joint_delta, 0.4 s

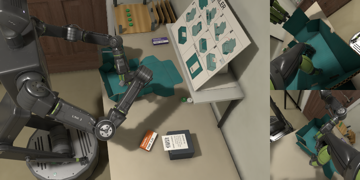R joints 52 29 -36 89 83 -101 -55, 469 -140 135, 0 -7 -100, -17 98 -7, 4, tips 16 19 106, 19 33 78, 6 44 74, -10 40 66, -21 39 60. L joints 45 24 -51 85 74 -73 -48, 469 38 17, 1 0 -100, -2 100 0, 70, tips 16 -3 124, 21 -88 125, 4 -87 125, -13 -90 122, -28 -91 109. Torso joints 397. Base. Camera 204 -891 1184, 22 56 -80, 94 -33 2

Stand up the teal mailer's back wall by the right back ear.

R572500470407507538487499t500500500i500500500m500500499l500500499 L490498494487494508489499t499498500i499500500m500499501r500500500l500500500 T499 B500500500
